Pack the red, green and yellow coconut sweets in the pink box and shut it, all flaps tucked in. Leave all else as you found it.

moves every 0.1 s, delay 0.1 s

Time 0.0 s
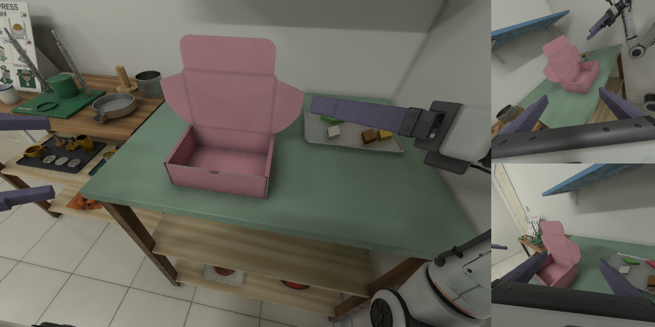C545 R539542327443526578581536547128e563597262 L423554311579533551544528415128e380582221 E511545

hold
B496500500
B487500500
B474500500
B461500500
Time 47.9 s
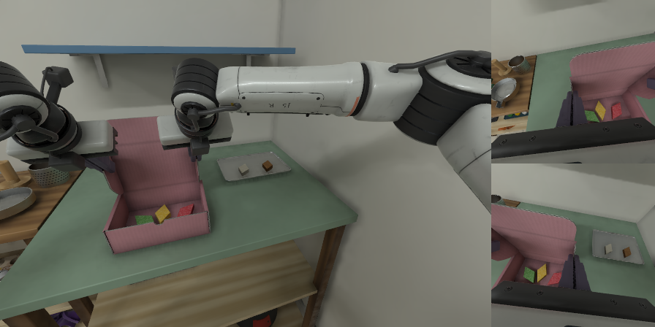C528 R469557368476571567594500534002e559511312 L422557354481571568596500527002e388540258 E483528

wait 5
R500501499
hold
hold
hold
R502504493503503501500 L503504493503498500500
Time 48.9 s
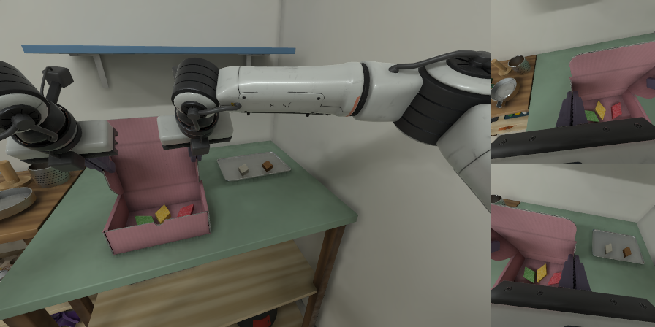C528 R469557368476571567594500534002e559511312 L422557353481571568596500527002e388540258 E483528

R503508486505506502500 L505508486506496501500
R504513482506505503500 L506513483506497502500
R505516482505503502500 L505516484505499501506
R506520483504502502506 L505520484504500501500
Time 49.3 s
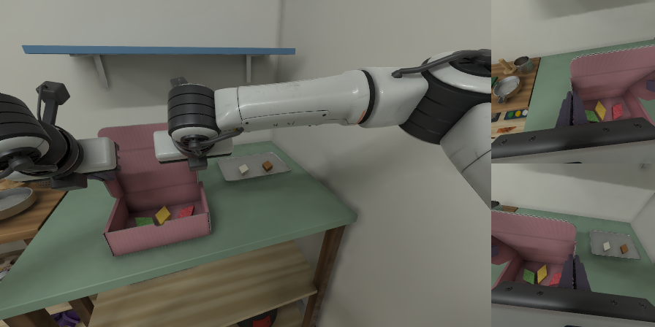C528 R470560363478563575596501528003e559510312 L424560348476563574595500531003e385544255 E483528

R505523484503501501500 L504523486503501501500
R505525487503500501500 L504525488502501500500
R504526490503499500500 L503526490502501501500
R503526492502499500500e497507503 L502525492502501501500
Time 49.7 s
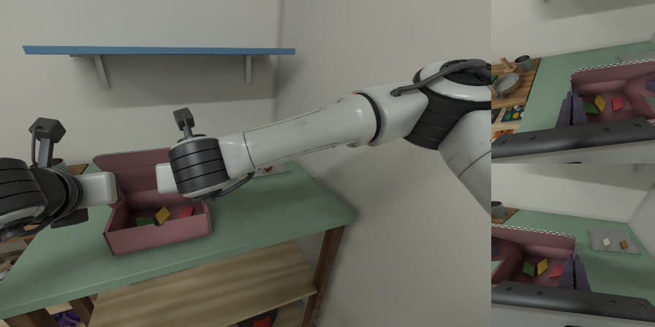C528 R472567356476556580596501528003e560513313 L426567342476556579596499530003e381550250 E483528

R503524494 L501524494
R502516497499500499500 L501516497
R501509500
hold
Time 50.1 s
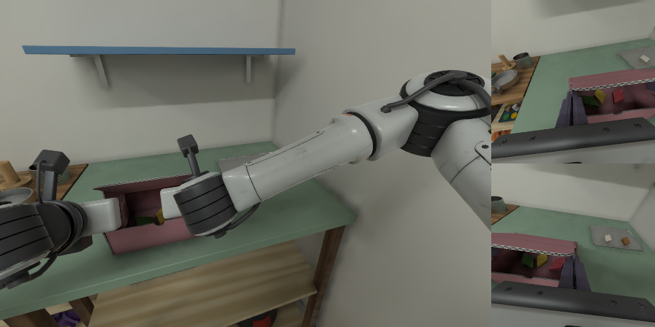C528 R473574354476553581596500529003e559515314 L426574339476553581596500529003e380554247 E483528

hold
R500503501499500500500 L499502501499500500515
hold
hold
L500502501
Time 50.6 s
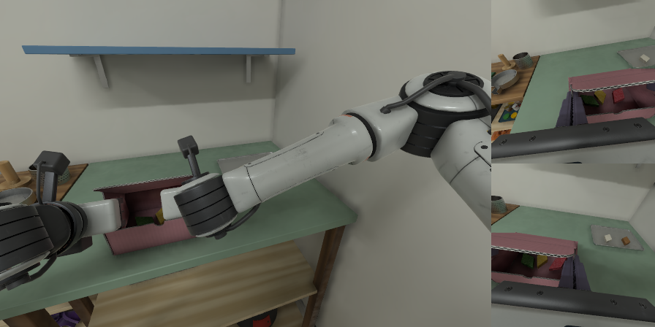C528 R473574354476554581596500529002e559516314 L426575339476553581596500529003e380554246 E483528

L501500500
L502494492
L503488483
L501482476499502499500
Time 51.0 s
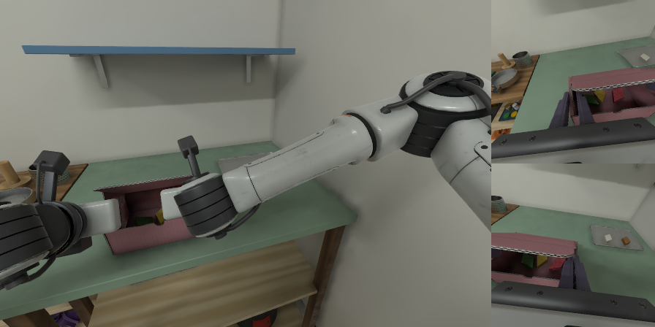C528 R473574354476554581596500529002e559515314 L427574337476554580596500529018e380554246 E483528

L497479474499504497500
L486481484498508494500
L475486498496512491500
L473488509495514490500
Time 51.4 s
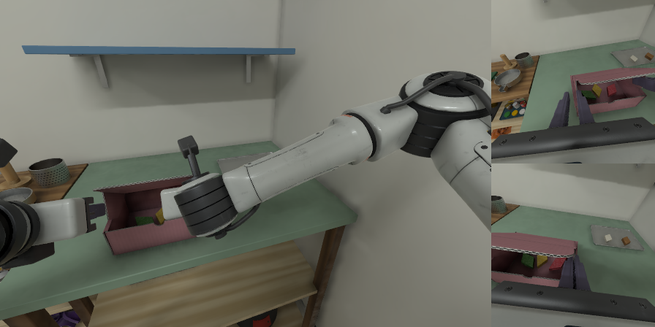C528 R473574354476554581596500529002e559516314 L425566328484556581597496522018e374550237 E483528

L480488515496514490508
L490489520496514490500
L498491525495514490527
L507491529495515491500
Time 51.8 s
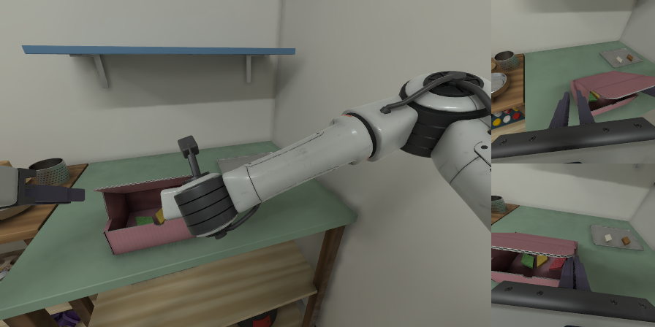C528 R473574354476554581596500529002e559516314 L416561334510563577598482502025e370548225 E483528

L513492531495515492519
L519494532495514492500
L523496531494514492519
L527500528494514492500
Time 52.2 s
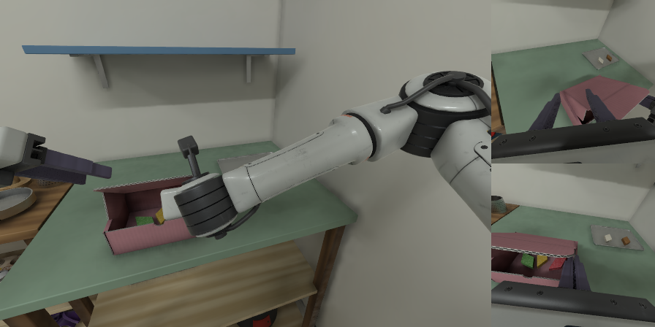C528 R473574354476554581596500529002e559516314 L421557347535565567593468483064e375548239 E483528

L531503526494514492519
L534506524494514492500
L537509523493514493518
L536514521493513494500
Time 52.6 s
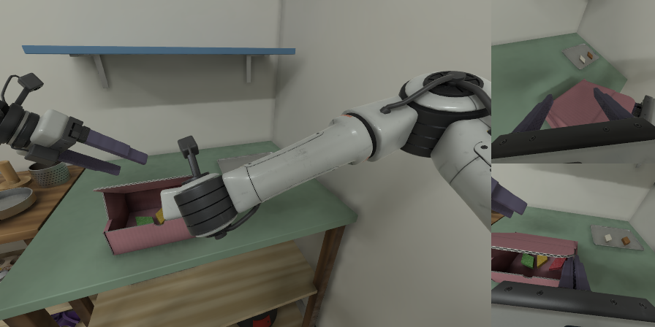C528 R473575354476554581596500529002e559516314 L435558358557565550582454467102e388546258 E483528

L534519517493512494500
L521525509496507496500
L508529502
L499527499
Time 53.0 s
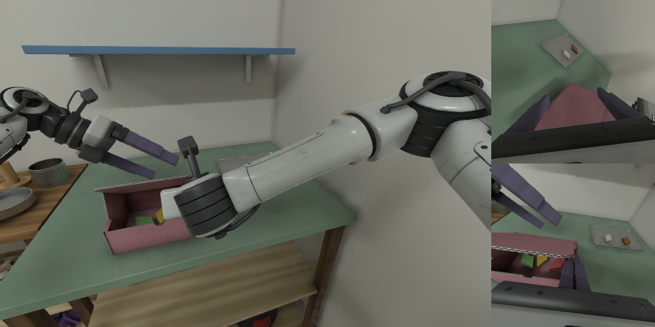C528 R473574353476554581596500529002e559515314 L449565365570564532571444457121e404544272 E483528

R500502501499500500516 L498520499
L499512500
hold
L500503500499500500500
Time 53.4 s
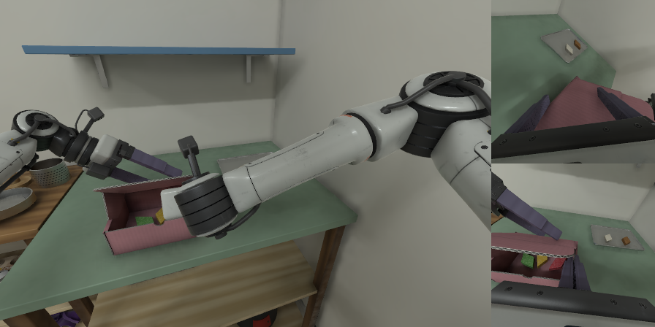C528 R473575354476554581596500529002e559516314 L449574365570564533571444458121e402550270 E483528

R500500500
R503495493
R506489484500500500496
R508482475
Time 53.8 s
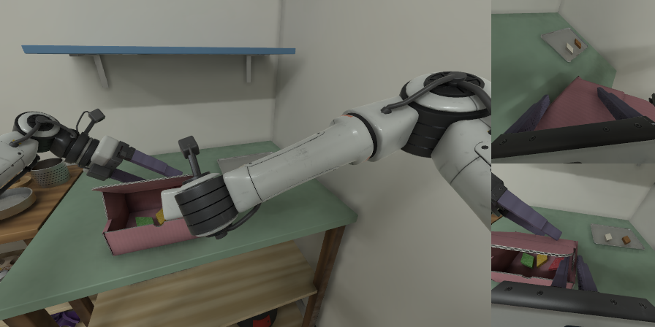C528 R473574352476554580596500529018e560515313 L449575365570564532571444458121e402550270 E483528

R507479469499499500500
R498478466496493500496e508483492
R486479465493488501500
R479481467492485501497
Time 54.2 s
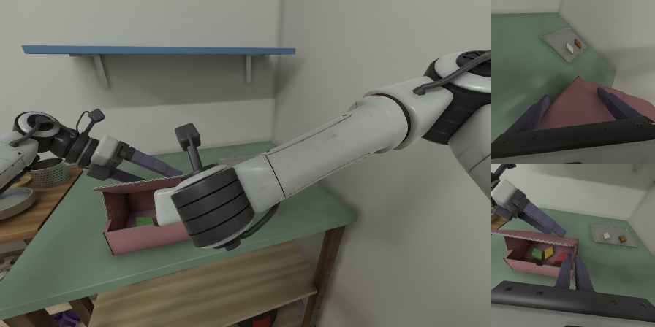C528 R475566340472556578594501533010e563509311 L449575365570564532571444458121e402550270 E483528

R477484472492484501500
R477485477492484501497
R478484480493484501500
R479484484494484501500
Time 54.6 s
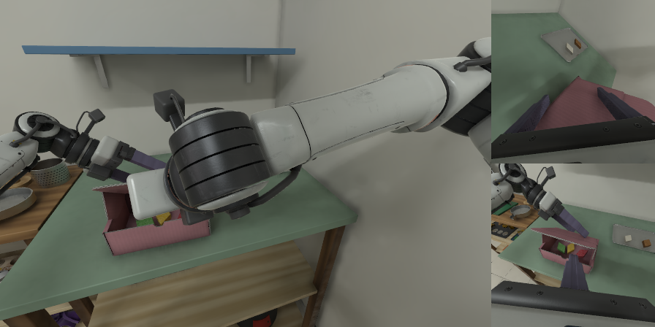C528 R466558327455564562584508554000e567507310 L449575365570564532571444458121e402550270 E483528

R480483489495483501500e509502500
R481483493495483501500
R482483495496483502500 L500500500
R483486499496484502500
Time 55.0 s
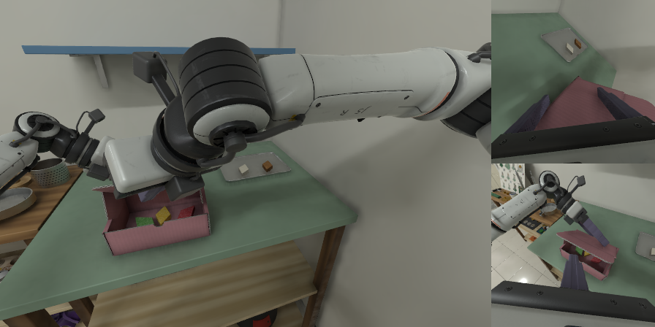C528 R457551321441568543568514572000e570508310 L449575365570564533571444458121e402550270 E483528

R484489503496485502500
R486496506498488501500
R489503509499492501500
R494504507
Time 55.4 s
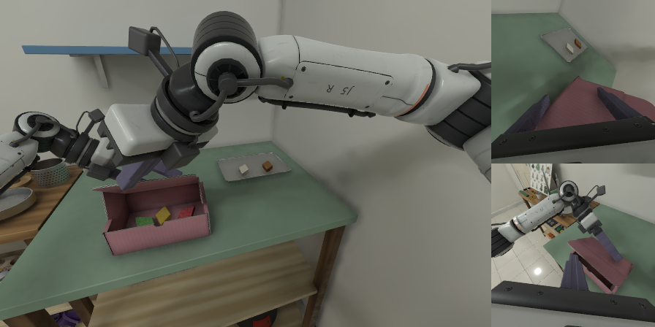C528 R450546322432568526551519584000e570513312 L449575365570564533571444458121e402550270 E483528

hold
hold
R498504503
R495507505501501499500
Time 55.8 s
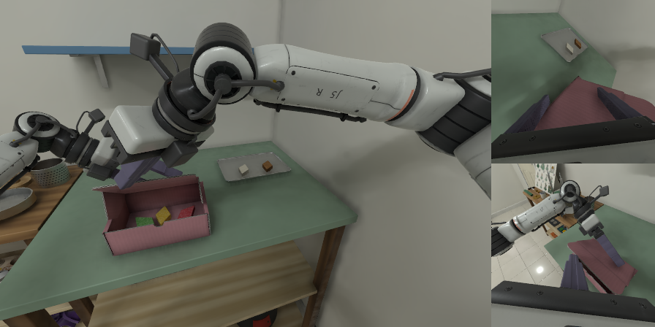C528 R448547324430568523548520585000e569515313 L449575365570564533571444458121e402550270 E483528

R496509506501500499500
R498508505502499499500
R500509501504497499500
R501512498506495498500
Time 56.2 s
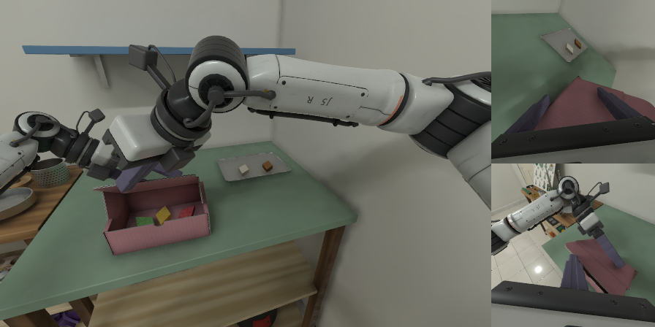C528 R447550326431568524548518586000e567517314 L449574365570564533571444458121e402550270 E483528

R502515496507493497500
R502519496508492497500
R502524498507494497500
R502528501505496497500e502508502
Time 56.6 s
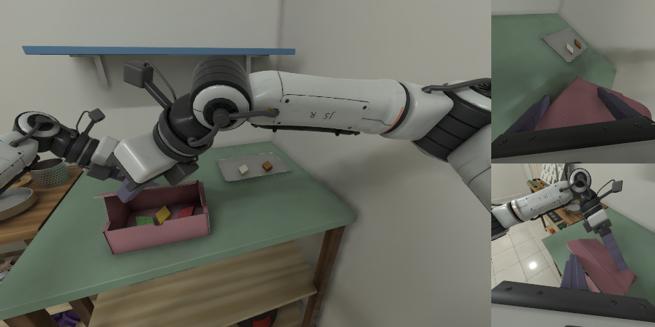C528 R447555323430568524539508592000e569519314 L449574365569564533571444458121e402550270 E483528

R500531507e500510503
R499532514e499513504
R500530521
R501525525
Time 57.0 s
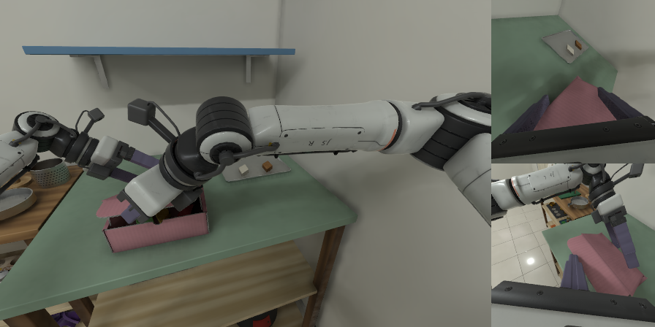C528 R447566323430568523534503594000e569522315 L448574366569564534572445456122e403550270 E483528

R499518524
R497513524 L501501498499500500500
R497508516 L500504496503504502500
R500505507 L500506493507509504500
